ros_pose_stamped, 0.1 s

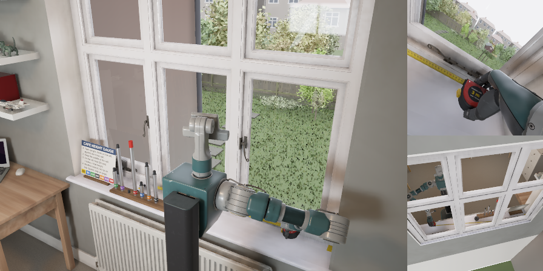R 497 -247 114, 24 11 -97, 97 -4 23, 70, tips 15 6 126, 20 94 127, 4 89 125, -12 90 122, -28 92 108. Base. Camera -940 -613 1233, 79 48 -39, 51 -86 -1
pose: {position: {x: 0.4970, y: -0.2473, z: 0.1143}, orientation: {x: 0.710, y: 0.692, z: 0.124, w: 0.044}}
gripper: {position: 0.0702}
thumb: {thumb_x: 0.0152, thumb_y: 0.0063, thumb_z: 0.1257}
index: {index_x: 0.0205, index_y: 0.0937, index_z: 0.1275}
middle: {middle_x: 0.0044, middle_y: 0.0893, middle_z: 0.1249}
ring: {ring_x: -0.0123, ring_y: 0.0904, ring_z: 0.1216}
little: {little_x: -0.0279, little_y: 0.0917, little_z: 0.1080}
base: {forward: 0.0000, left: 0.0000, turn_left: 0.000}

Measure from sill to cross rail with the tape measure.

pose: {position: {x: 0.4970, y: -0.2466, z: 0.1045}, orientation: {x: 0.711, y: 0.691, z: 0.125, w: 0.045}}
gripper: {position: 0.0552}
thumb: {thumb_x: 0.0184, thumb_y: 0.0363, thumb_z: 0.1226}
index: {index_x: 0.0202, index_y: 0.0869, index_z: 0.1275}
middle: {middle_x: 0.0049, middle_y: 0.0784, middle_z: 0.1233}
ring: {ring_x: -0.0123, ring_y: 0.0907, ring_z: 0.1216}
